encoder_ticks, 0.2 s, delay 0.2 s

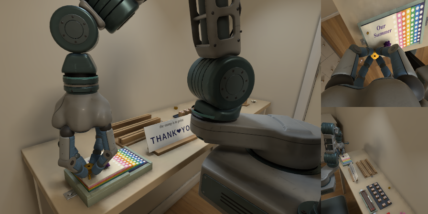R joints -40 -28 5 129 0 45 -147, 299 375 875, 0 0 -100, -82 -57 0, 16, tips 0 -16 157, 18 0 157, 0 19 157, -17 0 157. Torso joints 541. Base. Camera -45 471 1106, 74 -61 -29, -63 -77 4
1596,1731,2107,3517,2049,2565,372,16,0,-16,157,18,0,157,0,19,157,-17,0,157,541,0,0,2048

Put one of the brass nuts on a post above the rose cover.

1596,1731,2116,3520,2049,2553,372,1,0,-5,151,0,0,147,0,1,148,0,0,147,541,0,0,2048
